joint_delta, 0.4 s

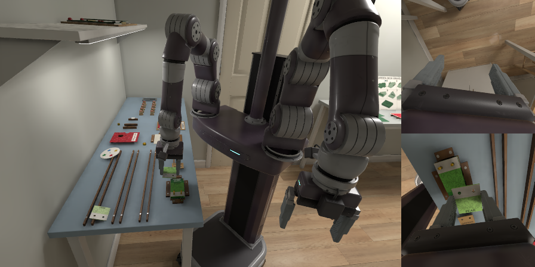R joints -20 14 39 119 -9 9 158, 306 -105 79, 1 -2 -100, 78 -63 2, 51. L joints 41 -2 23 121 0 37 -8, 272 373 220, 1 0 -100, -55 84 0, 94. Torso joints 719. Base. Camera 649 416 586, -60 -64 -48, -75 66 6

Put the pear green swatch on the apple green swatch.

R409541487460544512502494 L501500500500502501498500 B500500500
